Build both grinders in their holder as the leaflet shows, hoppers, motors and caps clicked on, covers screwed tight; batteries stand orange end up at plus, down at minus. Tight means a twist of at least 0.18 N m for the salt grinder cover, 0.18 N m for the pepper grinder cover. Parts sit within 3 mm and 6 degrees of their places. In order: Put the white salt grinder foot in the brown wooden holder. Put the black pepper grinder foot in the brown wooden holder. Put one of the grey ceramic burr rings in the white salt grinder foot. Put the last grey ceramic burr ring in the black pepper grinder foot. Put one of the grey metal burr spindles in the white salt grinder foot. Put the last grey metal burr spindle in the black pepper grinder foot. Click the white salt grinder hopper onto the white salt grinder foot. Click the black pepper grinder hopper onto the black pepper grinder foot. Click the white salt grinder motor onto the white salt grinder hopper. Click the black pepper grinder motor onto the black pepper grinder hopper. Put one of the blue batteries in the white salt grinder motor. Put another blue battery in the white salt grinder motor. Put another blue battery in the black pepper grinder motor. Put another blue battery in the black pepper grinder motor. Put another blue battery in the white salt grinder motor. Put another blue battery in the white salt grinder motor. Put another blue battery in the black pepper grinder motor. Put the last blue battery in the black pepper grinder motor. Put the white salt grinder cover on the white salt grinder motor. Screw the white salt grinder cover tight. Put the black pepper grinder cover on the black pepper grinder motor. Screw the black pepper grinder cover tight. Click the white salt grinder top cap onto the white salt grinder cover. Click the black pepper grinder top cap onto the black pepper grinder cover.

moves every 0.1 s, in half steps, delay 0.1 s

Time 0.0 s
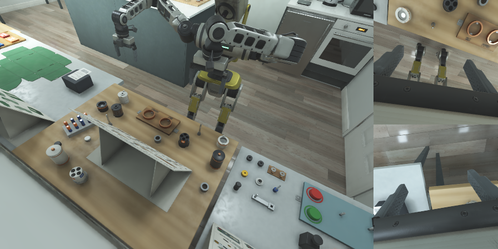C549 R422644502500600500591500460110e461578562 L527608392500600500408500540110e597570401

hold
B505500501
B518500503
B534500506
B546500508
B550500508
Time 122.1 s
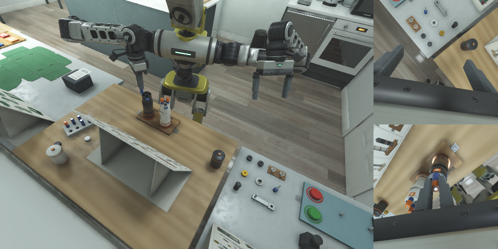C549 R460628413505599488457512589012e389584443 L585604376507588453401500485110e632596432

hold
hold
R501506498
R501512498
R501510498
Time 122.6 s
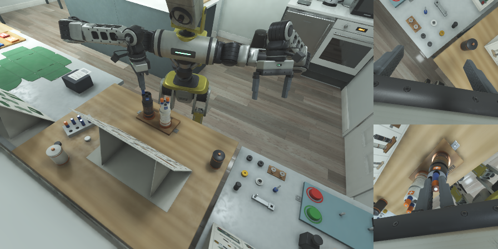C549 R460629413505599489457512589012e390585442 L585604376507588453401500485110e632596432

R500506500
R499504502
R497504503502500501500
R499506502508500502500
R501510498513500506500
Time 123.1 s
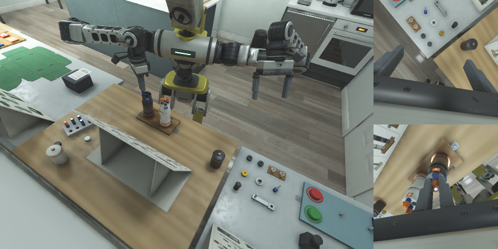C549 R460631413505599490457511589012e390585442 L585604376507588453401500485110e632596432

R502518494514500508500
R504522495513500506500
R503520497
R500514500502500501500
R500506500
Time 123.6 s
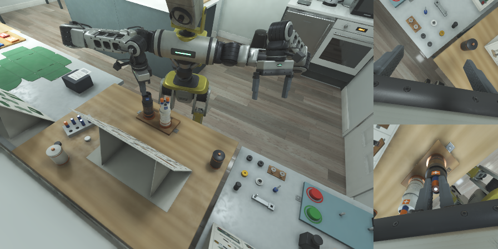C549 R461636412501600500456500590012e393586436 L585604376507588453401500485110e632596432

R500502500
hold
hold
R500500500500500500514
R500500500500500500509
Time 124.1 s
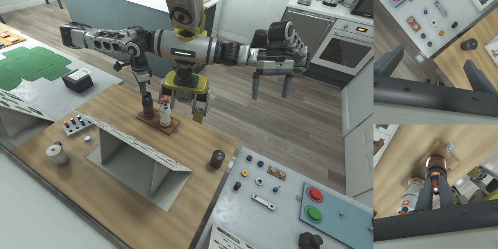C549 R461636412501600500456500590012e393587436 L585604376507588453401500485110e632596432

hold
hold
R496484499
R488458497
R464458489500504500500
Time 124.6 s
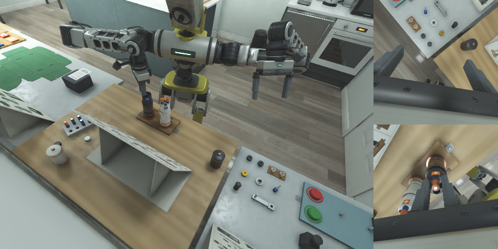C549 R460634412501600500456500590021e393587437 L585604376507588453401500485110e632596432

R425490480500508500500e465512554
R398518472500510500500
R390530470500510500500
R392534470499512502500
R392534470499512502500
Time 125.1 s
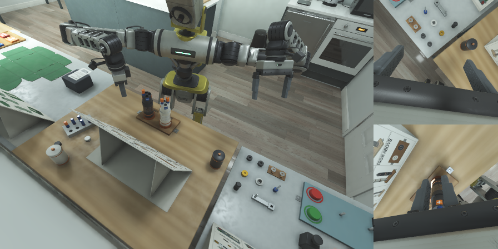C549 R437634405501600500464500593021e384591451 L585604376507588453401500485110e633596432

R392534470499514502500
R392536470499514502500
R392536470499514502500
R392536470499514502500
R392536470499514502500e499504512
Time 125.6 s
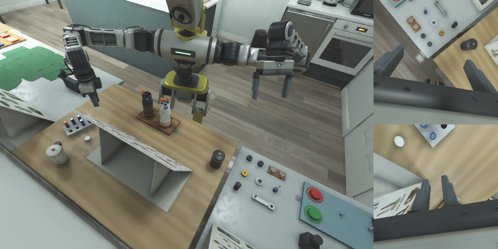C549 R408643398501600500476500597021e380598463 L585604376507588453401500485110e633596432

R393536468499514502500
R395536469499512502500
R396540469499510502500
R409542471498510501500
R430544477498508501500
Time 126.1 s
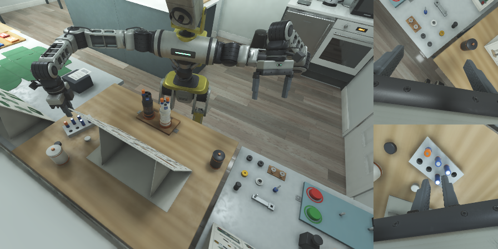C549 R380654390501600501487500599021e380600462 L585604376507588453401500485110e632596432

R456534485499504502500
R483516493
R497504497
hold
hold
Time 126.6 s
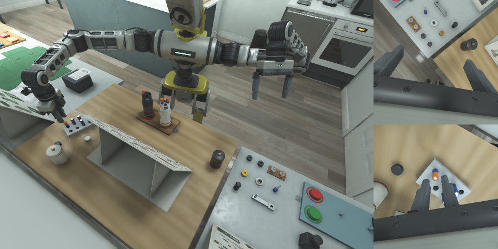C549 R372659388500600500490500599021e381602459 L585604376507588453401500485110e632596432

hold
hold
R502500499
hold
hold
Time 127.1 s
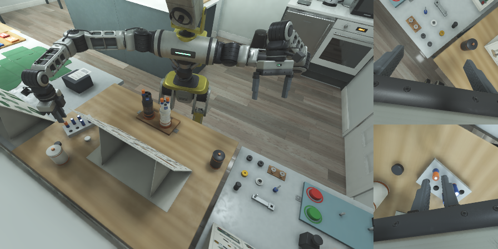C549 R372659387500600500490500599021e381602459 L585604376507588453401500485110e632596432

hold
R502514501
R502528499
R500538500
R500538500
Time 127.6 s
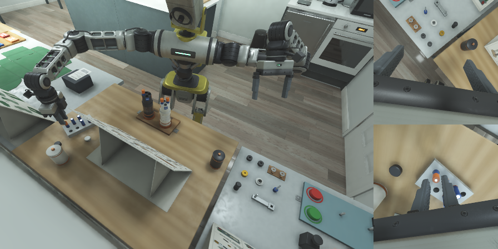C549 R372663387500600500490500599021e381603459 L585604376507588453401500485110e632596432

R500530500
R500520500
hold
hold
R500500500
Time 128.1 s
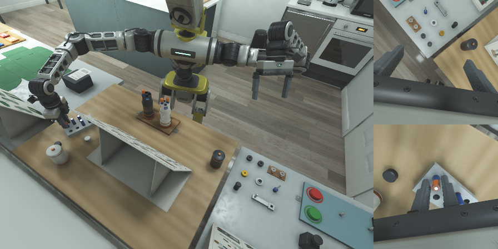C549 R372669387500600500490500599021e381605458 L585604376507588453401500485110e632596432

hold
hold
hold
hold
R499500502
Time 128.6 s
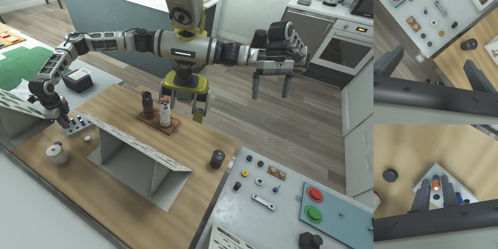C549 R372669387500600500490500599021e381605458 L585604376507588453401500485110e632596432

hold
hold
hold
R500500500500500500486
hold
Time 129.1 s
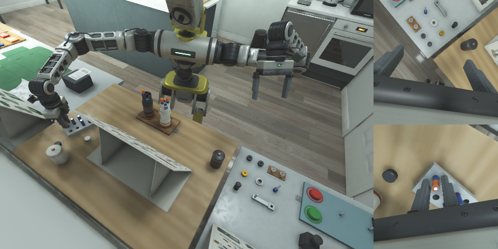C549 R372669388500600500490500599019e381605459 L585604376507588453401500485110e632596432

hold
hold
R501482498
R503448497
R515414492500498500500e502472501
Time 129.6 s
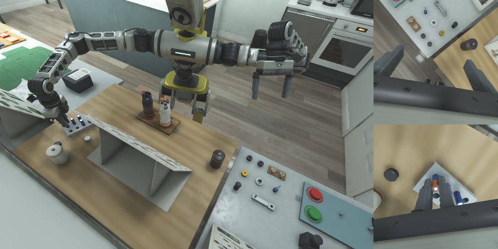C549 R372666387500600500490500599012e381605459 L585604376507588453401500485110e632596432

R531396488498496499500e502466492
R549394489498492499500e504468495
R565400498498486499500
R579410507498482499500
R590422512498480499500
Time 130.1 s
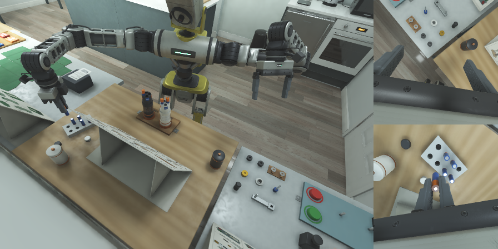C549 R384639386500600498482502598012e381597458 L585604376507588453401500485110e632596432

R597432516498480499500
R604442520497478497500
R610450524497476497500e508474488
R614458525497476497500
R615464528497476497500
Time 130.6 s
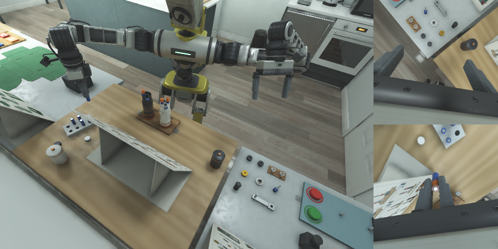C549 R412623391501600495462505592012e382592456 L585604376507588453401500485110e632596432

R614468532497476495500
R615472536499476496500
R616478538497476497500e523468465
R617484541497478497500
R616492547499478496500
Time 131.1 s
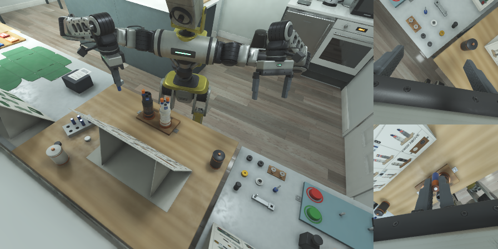C549 R443615401504600492443509582012e387585449 L585604376507588453401500485110e632596432

R608510551499480496500
R596534556497482495500
R569554548499484496500e516498474
R533568529501488496500e499516489
R509558513501494496500
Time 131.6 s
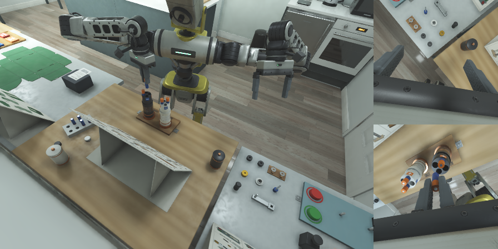C549 R466622413507599491430511571012e394580438 L585604376507588453401500485110e632596432

R501528504
R501506502
hold
hold
R501506498
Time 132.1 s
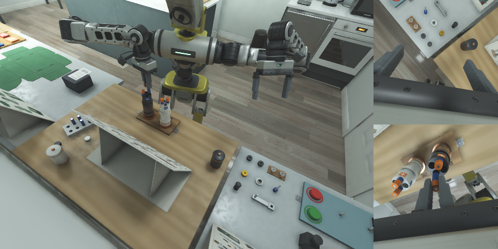C549 R467628415508599491429512570012e393583438 L585604376507588453401500485110e632596432

R501512498
R502512499
R500508500
R498504501
R497504503
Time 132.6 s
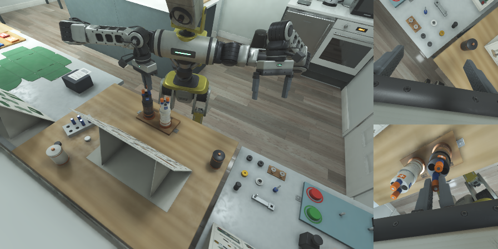C549 R467631414508599491429512570012e393584438 L585604376507588453401500485110e632596432

R500506500505498506500
R503510497511500512500
R505516497513500512500
R503522497510500509500
R501520498
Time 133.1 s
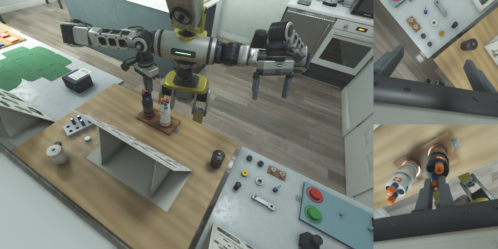C549 R467634414502600499428502570012e396584433 L585604376507588453401500485110e632596432

R500514500
R500506500
hold
hold
R500500500500500500515
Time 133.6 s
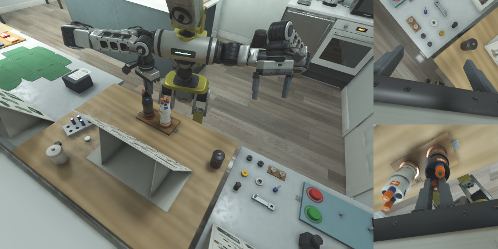C549 R467636414500600500428500570012e397585431 L585604376507588453401500485110e632596432

R500500500500500500509
hold
hold
R500482500
R498450499500498500500
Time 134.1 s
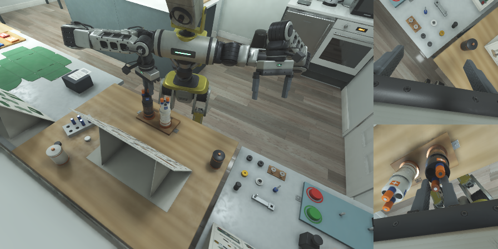C549 R467636414500600500428500570021e397585431 L585604376507588453401500485110e632596432

R473440494500494500500
R430460483500488500500e461504553
R398492478500484500500e445526573
R388518475500480500500
R388534475501478502500
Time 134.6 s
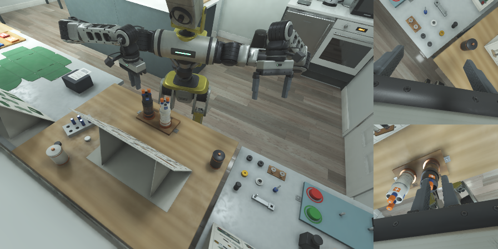C549 R451627410501600500422501562021e390585442 L585604376507588453401500485110e632596432

R388540475501476502500
R390542476499476502500
R390544476499476502500
R393548475499476502500
R393552475499476502500
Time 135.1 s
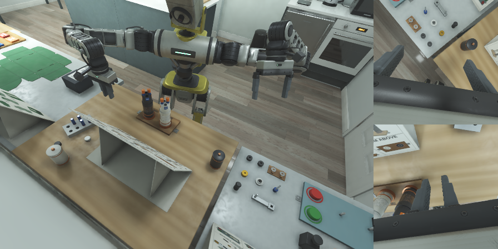C549 R421638404500600500410500544021e381597460 L585604376507588453401500485110e632596432

R397558476499478502500e495512532
R402566477499480502500
R420568481498482501500
R447570489498486499500
R473554492499492502500
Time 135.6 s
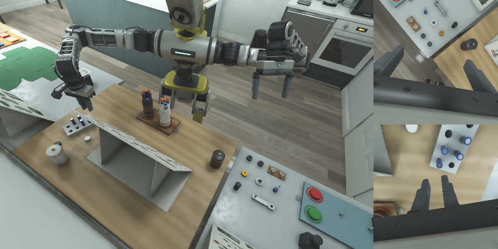C549 R397654398501600500404500526021e379601468 L585604376507588453401500485110e632596432

R490528497
hold
hold
hold
R502514499
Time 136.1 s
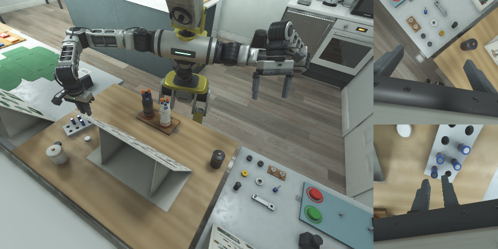C549 R394659398500600500403500524021e379603468 L585604376507588453401500485110e632596432

R502528499
R502538501
R500538500
R500530500
R500518500
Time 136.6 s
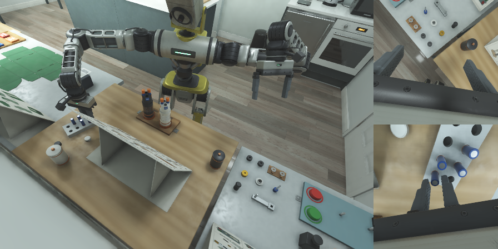C549 R395667398499600500403499524021e379605468 L585604376507588453401500485110e632596432

R500508500
hold
hold
R500500500500500500486
hold
